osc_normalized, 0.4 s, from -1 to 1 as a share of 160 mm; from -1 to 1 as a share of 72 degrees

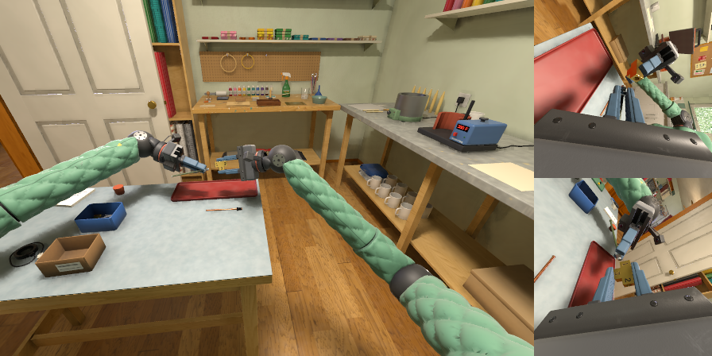R 828 69 129, 32 92 -22, 42 7 90, 30. L 836 137 118, -19 -91 -38, -60 -19 78, 10. Camera 154 -8 463, 86 -10 -50, -11 -99 0

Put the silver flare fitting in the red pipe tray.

[0.118, -0.071, -0.151, -0.068, 0.333, -0.022, 0.98, 0.210, -0.089, -0.223, 0.140, -0.449, 0.025, 1.00]
